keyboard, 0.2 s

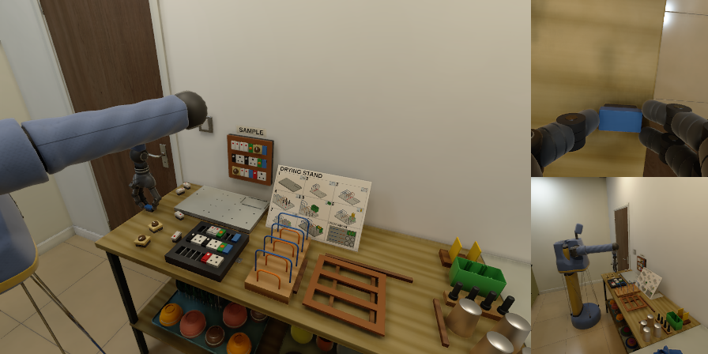R -561 700 1056, -1 100 -1, -93 -1 36, 42, tips 0 -32 177, 15 32 178, -15 32 178. Base. Camera 738, 1 45 89, 100 -2 0

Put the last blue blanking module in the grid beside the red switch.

> x15 thumb 0 -3 0 index 0 -2 1 middle 0 3 0
